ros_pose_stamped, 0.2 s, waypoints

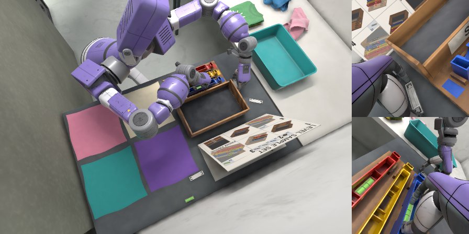R 445 157 47, 8 -5 -100, 47 88 -1, 24, tips 15 20 124, 15 73 125, 7 45 63, -10 44 55. L 591 315 14, 0 0 -100, -71 71 -1, 47, tips 15 -5 124, 15 -91 125, 6 -43 74, -10 -40 66. Base. Camera 599 -318 933, -16 27 -95, 80 60 4
right_pose: {position: {x: 0.4455, y: 0.1567, z: 0.0466}, orientation: {x: 0.244, y: 0.969, z: -0.014, w: 0.045}}
right_gripper: {position: 0.0237}
right_thumb: {thumb_x: 0.0147, thumb_y: 0.0203, thumb_z: 0.1241}
right_index: {index_x: 0.0154, index_y: 0.0726, index_z: 0.1252}
right_middle: {middle_x: 0.0065, middle_y: 0.0454, middle_z: 0.0630}
right_ring: {ring_x: -0.0099, ring_y: 0.0436, ring_z: 0.0554}
left_pose: {position: {x: 0.5910, y: 0.3153, z: 0.0145}, orientation: {x: -0.383, y: 0.924, z: -0.003, w: 0.001}}
left_gripper: {position: 0.0475}
left_thumb: {thumb_x: 0.0145, thumb_y: -0.0047, thumb_z: 0.1241}
left_index: {index_x: 0.0146, index_y: -0.0909, index_z: 0.1254}
left_middle: {middle_x: 0.0063, middle_y: -0.0434, middle_z: 0.0743}
left_ring: {ring_x: -0.0101, ring_y: -0.0399, ring_z: 0.0662}
base: {forward: 0.0000, left: 0.0000, turn_left: 0.000}

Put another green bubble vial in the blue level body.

right_pose: {position: {x: 0.4457, y: 0.1566, z: 0.0449}, orientation: {x: 0.244, y: 0.969, z: -0.014, w: 0.045}}
right_gripper: {position: 0.0087}
right_thumb: {thumb_x: 0.0156, thumb_y: 0.0291, thumb_z: 0.1228}
right_index: {index_x: 0.0163, index_y: 0.0641, index_z: 0.1239}
right_middle: {middle_x: 0.0066, middle_y: 0.0446, middle_z: 0.0635}
right_ring: {ring_x: -0.0099, ring_y: 0.0437, ring_z: 0.0554}
left_pose: {position: {x: 0.5910, y: 0.3154, z: 0.0140}, orientation: {x: -0.383, y: 0.924, z: -0.003, w: 0.001}}
left_gripper: {position: 0.0403}
left_thumb: {thumb_x: 0.0145, thumb_y: -0.0102, thumb_z: 0.1241}
left_index: {index_x: 0.0146, index_y: -0.0872, index_z: 0.1255}
left_middle: {middle_x: 0.0063, middle_y: -0.0435, middle_z: 0.0736}
left_ring: {ring_x: -0.0101, ring_y: -0.0399, ring_z: 0.0663}
